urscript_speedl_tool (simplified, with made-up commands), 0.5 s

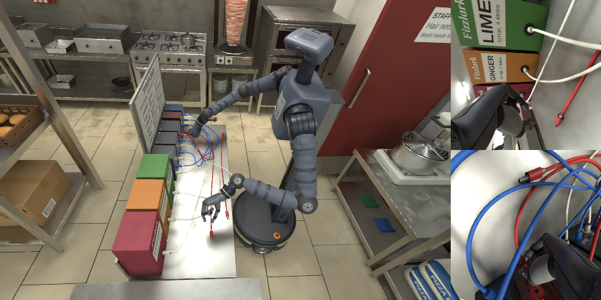R -196 962 1147, -71 53 46, 2 67 -74, 2, tips 14 35 124, 16 59 126, 7 45 63, -10 43 56, -22 42 51. L -21 905 467, -10 69 -72, 99 8 -7, 9, tips 16 -30 124, 15 -64 125, 6 -43 74, -10 -40 66, -22 -39 59. Base. Camera 1002, 4 70 72, 100 -6 0

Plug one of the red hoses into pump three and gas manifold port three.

right: speedl(in_tool([0.000, 0.000, 0.000, 0.00, 0.00, 0.00]), a=5)
right: rq_move(255)
right: set_thumb([0.000, 0.000, 0.000])
right: set_index([0.000, 0.000, 0.000])
right: set_middle([0.000, 0.000, 0.000])
right: set_ring([0.000, 0.000, 0.000])
right: set_little([0.000, 0.000, 0.000])
left: speedl(in_tool([-0.029, 0.033, 0.094, -0.24, -0.03, -0.03]), a=5)
left: rq_move(230)
left: set_thumb([0.000, 0.000, 0.000])
left: set_index([0.000, 0.000, 0.000])
left: set_middle([0.000, 0.000, 0.000])
left: set_ring([0.000, 0.000, 0.000])
left: set_little([0.000, 0.000, 0.000])
set_base([0.000, 0.000, 0.000])
